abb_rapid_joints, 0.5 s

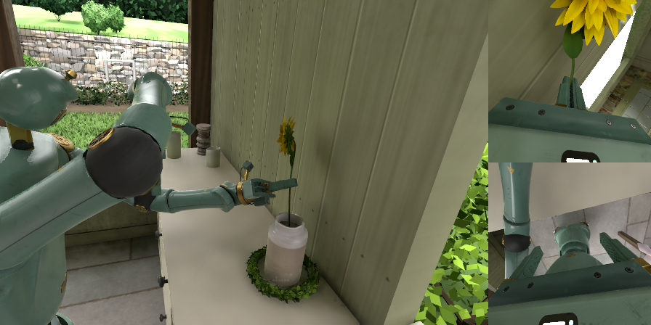R joints 141 21 -86 104 -95 120 -135, 409 -47 275, 0 0 -100, 0 -100 0, 110. L joints 73 -10 -37 58 14 8 38, 753 -124 269, 68 -59 44, -73 -53 43, 3. Torso joints 180. Camera 391 -691 570, 34 87 -36, 94 -34 7
T_ROB_R: MoveAbsJ [141.4,21.4,-86.5,104.1,-94.7,119.7,-134.7], vmax, fine, tool0;
T_ROB_R: g_MoveTo 110.0;
T_ROB_L: MoveAbsJ [72.9,-10.3,-37.4,58.2,13.9,8.0,37.9], vmax, fine, tool0;
T_ROB_L: g_MoveTo 3.1;
Set_torso [180.2];

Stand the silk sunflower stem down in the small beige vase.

T_ROB_L: MoveAbsJ [71.6,-11.1,-38.0,55.4,12.5,11.9,36.3], vmax, fine, tool0;
T_ROB_L: g_MoveTo 0.0;
